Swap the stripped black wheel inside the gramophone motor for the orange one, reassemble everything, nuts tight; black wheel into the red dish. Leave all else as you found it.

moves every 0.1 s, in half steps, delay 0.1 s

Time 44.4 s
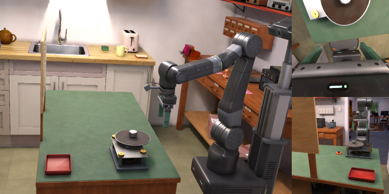C519 R534657629500600500485500599110e618566652

hold
R489492501499502504470
R477482501499502510500
R463472502498504514500
R451464502497506521500
R445462502499508523500
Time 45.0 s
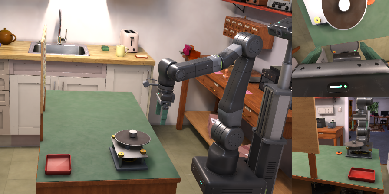C519 R529654629494600499486500599110e618566652

R449462503497506521500
R460470503498504517500
R476482503499504510500
R489492501500502506500
hold
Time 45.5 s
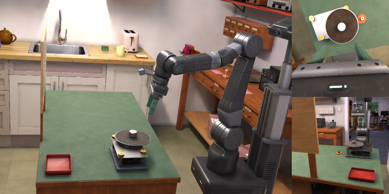C519 R517645630477597498492500600080e618566652

hold
hold
hold
R500498500
B503500500
B512501500
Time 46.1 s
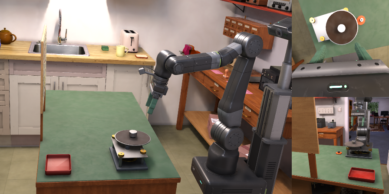C519 R517645630476597498492500600080e618566652

B519502500
B517501500
hold
hold
hold
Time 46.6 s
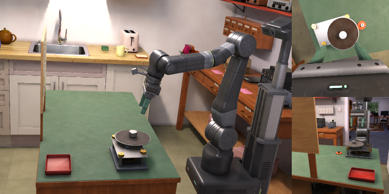C519 R510645628476597499492500600080e611566651

hold
hold
hold
hold
R489508504501504496477
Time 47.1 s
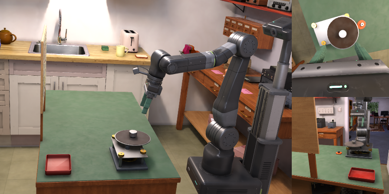C519 R511645629476597498492500600080e612566651

R478520507501510490500
R468542509499514483500
R465562509500518479500
R475576507499520477500
R486578504499518480500
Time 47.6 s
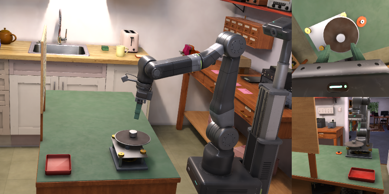C519 R504656630490600501504500600057e598567645

R495560503499512486500
R502540501499508492500
R504518501
hold
R502500501
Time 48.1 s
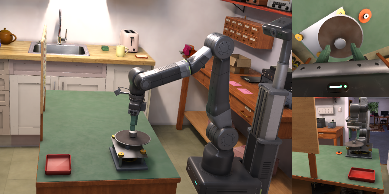C519 R503668631500600500513500599057e585569641

hold
R500500500
R500510500
R501524498
R503530500
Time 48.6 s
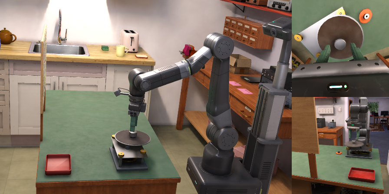C519 R502670631500600500513500599057e584569641

R502530501
R502524501
R502518501
hold
R500502500
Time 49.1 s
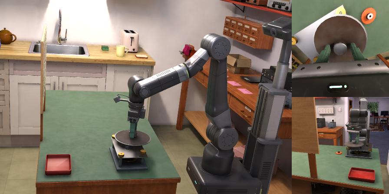C519 R503677631500600500513500599057e581570640

R500500500500500500465
hold
R503498500
hold
hold
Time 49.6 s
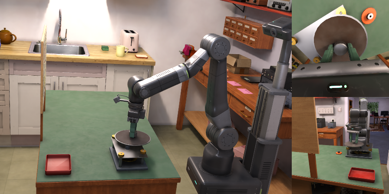C519 R502677631500600500513500599036e581570640

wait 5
R502498501
hold
hold
R502476501
R499456502
R485460508
R461478517
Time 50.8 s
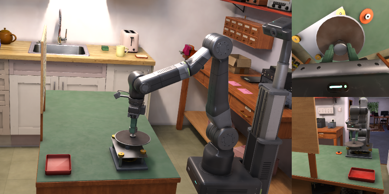C519 R502671631500600500513500599036e583569641

R432498526
R411512531
R406522535
R406528535
R407534536
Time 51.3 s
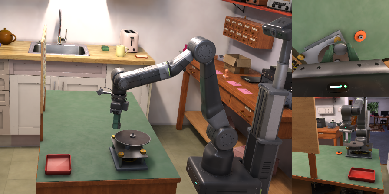C519 R480673639501600500513500599036e567575640

R410538536
R413544533
R417550531
R424560529
R432566526
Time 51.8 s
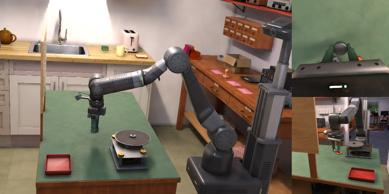C519 R455686648501600500513500599036e542588641

R456562517
R479554508
R494536500
R501522498500500500516
hold
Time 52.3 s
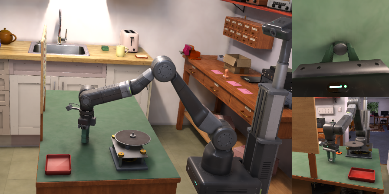C519 R447700651500600500513500599036e529600642

hold
hold
hold
hold
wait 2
R501476498
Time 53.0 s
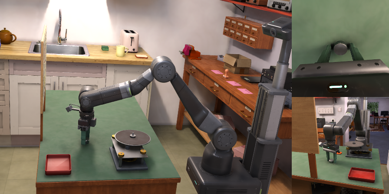C519 R447701651500600500513500599052e529600642

R504452498499500502490
R521442494
R537442488
R559442478
R575444472
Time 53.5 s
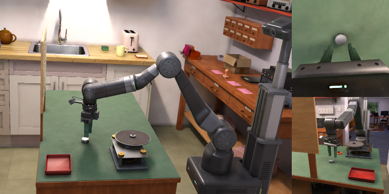C519 R451690650500600500513500599042e536594642

R584450470
R586456469
R589458469
R590462467
R590466467
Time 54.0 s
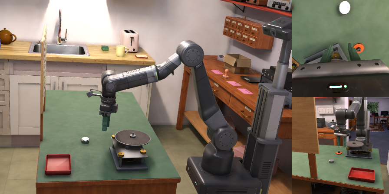C519 R473677642499600500513500599042e558579640

R590470467
R589476469
R584484470
R564496479
R539508486
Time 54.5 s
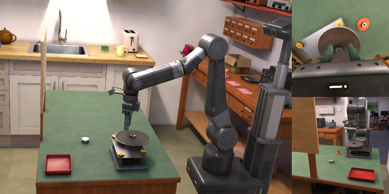C519 R498670633499600500513500599042e581570641

R517510493
hold
R502498501
R502498501
R502500501
R500512500
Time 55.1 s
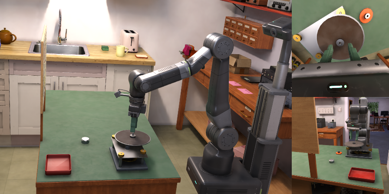C519 R503671631500600500513500599042e584569641

R500524500
R502528501
R502528501
R503522500
R503516500
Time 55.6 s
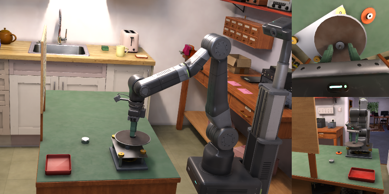C519 R503677631500600500513500599042e581570640

hold
R500502500
R500500500500500500469
hold
R502498501
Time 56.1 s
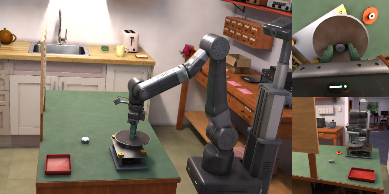C519 R503679631500600500513500599042e580570640

hold
hold
hold
hold
hold
R502482501
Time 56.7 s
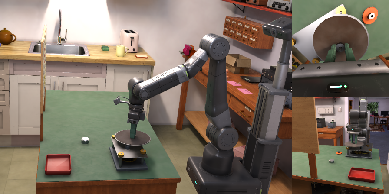C519 R503679631500600500513500599024e580570640

R502466501
R502456501
R500454503
R491450513
R479452530
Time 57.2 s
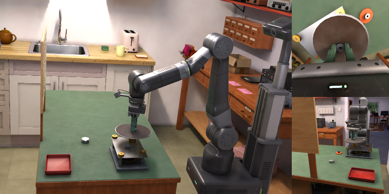C519 R502670632500600500513500599024e584569641

R461472554
R444494573
R437514581
R437524581
R439530582
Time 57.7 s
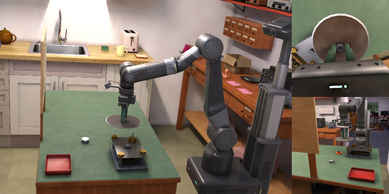C519 R489668649500600499513501599024e575571644

R440536581
R441540579
R443544578
R443548575
R444552573
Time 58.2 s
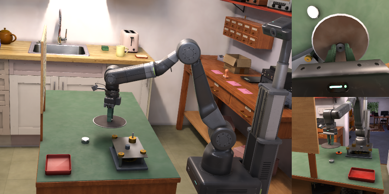C519 R472680671500600499513501599024e555580650

R448556569
R453560563
R466556545
R479548524
R492532509
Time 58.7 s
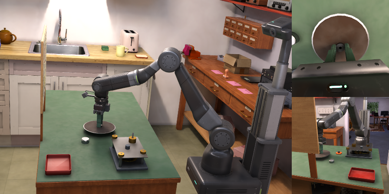C519 R459696687500600499513501599024e537593659

R500522500502500501517
hold
hold
R501498498
hold
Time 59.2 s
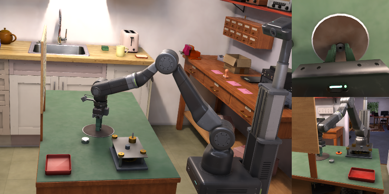C519 R458700688500600500513500599035e534596660

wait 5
R503498497
hold
hold
hold
R501486498
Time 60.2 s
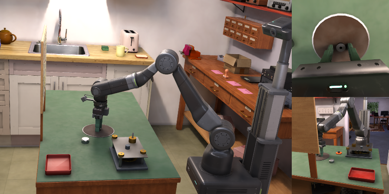C519 R458700688500600500513500599041e534596660

R503472497500500500509
R514460483
R528454468
R542448449
R552450434
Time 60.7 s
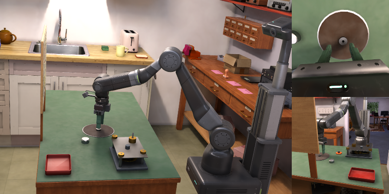C519 R461693684500600500513500599050e539591658

R556452427
R559456424
R560460425
R560462425
R560462422
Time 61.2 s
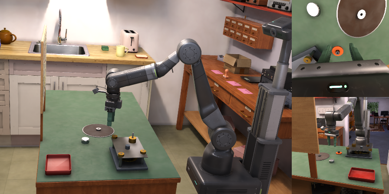C519 R476680665499600500513500599050e557579649

R561464421
R563468422
R562472424
R560478425
R556486430
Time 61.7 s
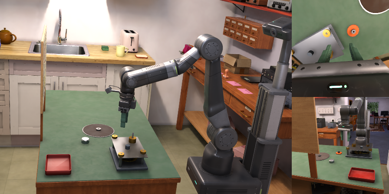C519 R493671643499600500513500599050e576571643

R543498448
R528508468
R513508485
hold
hold
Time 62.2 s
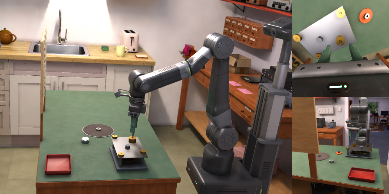C519 R503671631500600500513500599050e584569641

hold
hold
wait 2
R500500503
hold
hold
